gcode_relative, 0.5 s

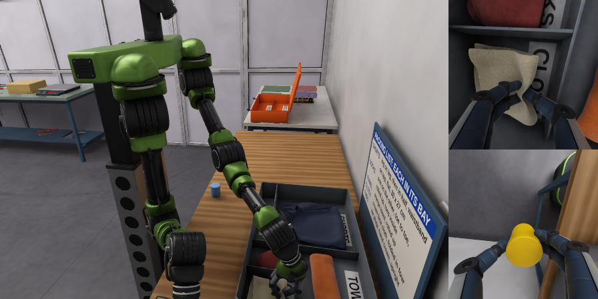R 301 -548 151, 0 0 -100, -22 97 0, 39, tips 0 -29 145, 12 25 146, -12 29 146. L 493 -283 45, -22 0 -98, 98 1 -22, 0, tips 0 7 144, 12 -11 147, -12 -9 146. Base. Camera 510 -933 849, -24 87 -42, 97 25 -5

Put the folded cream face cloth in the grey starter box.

T1 G91 G1 X0.0 Y0.0 Z0.0 A0.0 B0.0 C0.0 S24.1
T2 G91 G1 X2.1 Y0.7 Z0.6 A0.1 B-5.9 C0.1 S0.0
T2 M100 (thumb) 0.0 16.3 8.1
T2 M100 (index) 0.0 -14.5 5.9
T2 M100 (middle) 0.0 -14.3 6.2
